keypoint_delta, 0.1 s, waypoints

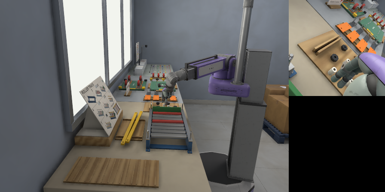R 158 513 1525, -1 100 -5, -15 4 99, 41, tips 15 18 122, 24 74 123, 6 73 123, -9 31 78, -19 32 71. Base. Camera 633, 0 29 96, 100 -1 0

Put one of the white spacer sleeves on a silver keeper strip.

R523508546483501511520498502t500499500i500496500m500499500r500500500l500500500 B500501500
